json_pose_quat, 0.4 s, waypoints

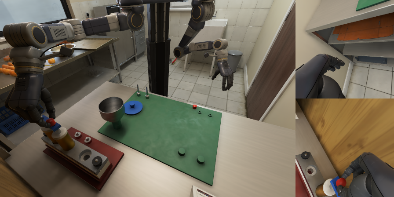R 559 -570 1040, 2 -1 -100, 98 -21 2, 7, tips 15 31 124, 15 61 125, 7 46 62, -10 43 56, -22 41 51. L 302 269 833, -9 0 -100, -100 0 9, 96, tips 15 12 123, 21 -106 124, 4 -106 125, -13 -107 122, -28 -104 102. Base. Camera 898 -341 1321, -76 17 -63, 26 96 -6
{"right": {"position": [0.559, -0.570, 1.040], "rotation": [0.008, 0.778, 0.628, 0.003], "gripper": 0.007, "thumb": [0.015, 0.031, 0.124], "index": [0.015, 0.061, 0.125], "middle": [0.007, 0.046, 0.062], "ring": [-0.010, 0.043, 0.056], "little": [-0.022, 0.041, 0.051]}, "left": {"position": [0.302, 0.269, 0.833], "rotation": [0.031, 0.705, -0.707, -0.032], "gripper": 0.096, "thumb": [0.015, 0.012, 0.123], "index": [0.021, -0.106, 0.124], "middle": [0.004, -0.106, 0.125], "ring": [-0.013, -0.107, 0.122], "little": [-0.028, -0.104, 0.102]}, "base": [0.000, 0.000, 0.000]}

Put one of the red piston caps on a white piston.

{"right": {"position": [0.558, -0.569, 1.036], "gripper": 0.000, "thumb": [0.016, 0.040, 0.122], "index": [0.017, 0.052, 0.123], "middle": [0.006, 0.046, 0.062], "little": [-0.021, 0.041, 0.051]}}
